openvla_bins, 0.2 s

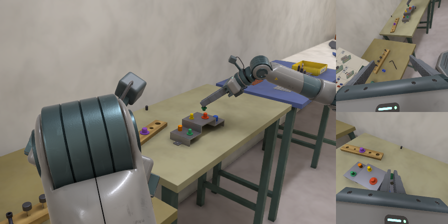R 147 -38 1279, -73 48 49, 35 -34 87, 10. L -113 98 498, -19 28 94, 94 34 8, 128. Base. Camera 544, 2 -93 -38

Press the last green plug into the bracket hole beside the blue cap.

131 138 133 128 128 128 0 128 128 128 128 128 128 255 128 128 128
